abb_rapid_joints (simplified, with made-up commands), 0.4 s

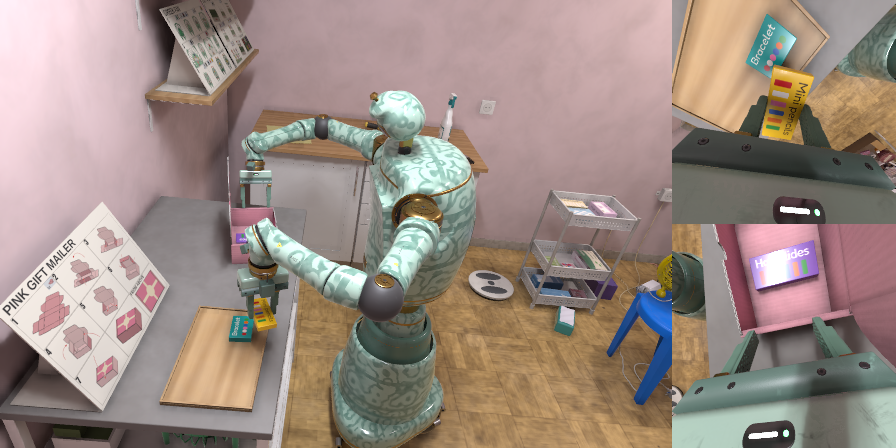R joints 98 53 -94 91 137 -86 -41, 526 -233 83, -6 43 -90, 99 14 0, 76. L joints 98 68 -85 109 127 -114 8, 466 353 115, 1 1 -100, -95 -32 -1, 45. Torso joints 272. Base. Camera 420 1192 877, -11 -85 -51, -99 7 10
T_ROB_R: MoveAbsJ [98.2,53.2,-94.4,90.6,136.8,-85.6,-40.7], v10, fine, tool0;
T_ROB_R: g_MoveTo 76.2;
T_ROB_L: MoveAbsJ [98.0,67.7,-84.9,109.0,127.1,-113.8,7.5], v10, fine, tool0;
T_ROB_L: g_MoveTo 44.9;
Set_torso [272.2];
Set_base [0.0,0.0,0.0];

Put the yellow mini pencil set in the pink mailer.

T_ROB_R: MoveAbsJ [97.8,53.1,-94.7,90.9,135.5,-84.9,-40.6], v20, fine, tool0;
T_ROB_R: g_MoveTo 76.3;
T_ROB_L: MoveAbsJ [104.4,58.0,-90.3,113.4,129.5,-111.7,38.6], v300, fine, tool0;
T_ROB_L: g_MoveTo 38.9;
Set_torso [270.8];
Set_base [0.0,0.1,0.0];
